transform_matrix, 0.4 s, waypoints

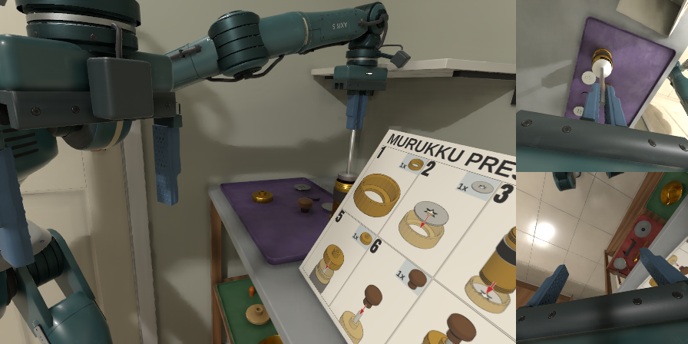R 416 15 230, 0 0 -100, 0 100 0, 110. L 466 569 256, 0 0 -100, -55 -83 -1, 9. Camera 628 -105 330, -50 82 -28, 85 53 3
right matrix: -1.000 0.000 0.000 0.416 0.000 1.000 0.000 0.015 0.000 0.000 -1.000 0.230; gripper: 0.110
left matrix: 0.835 -0.551 0.005 0.466 -0.551 -0.835 0.003 0.569 0.002 -0.005 -1.000 0.256; gripper: 0.009

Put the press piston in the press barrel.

right matrix: -1.000 0.001 0.000 0.416 0.001 1.000 0.000 0.015 0.000 0.000 -1.000 0.230
left matrix: 0.834 -0.551 0.005 0.467 -0.551 -0.834 0.003 0.569 0.003 -0.005 -1.000 0.192; gripper: 0.000
